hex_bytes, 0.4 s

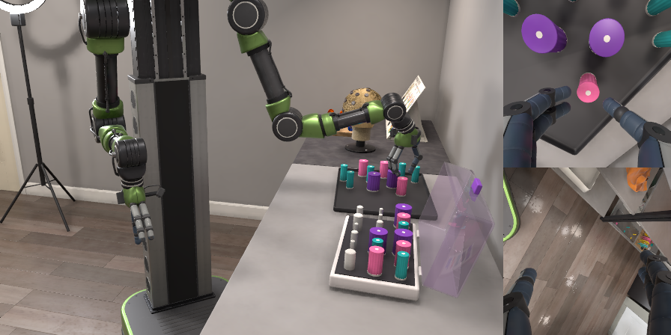R -301 603 1154, 21 87 -45, 37 -49 -79, 126, tips 0 -75 146, 12 74 147, -12 74 147. L 522 539 1524, -1 100 0, 95 1 31, 40, tips 0 29 145, 12 -28 146, -12 -28 147. Base. Camera 636, 0 33 94, 100 0 0

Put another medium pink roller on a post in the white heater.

8008008008008008000008008008008008008008008008008018098168027FC7E5AF9800800800800800800800800800800800800
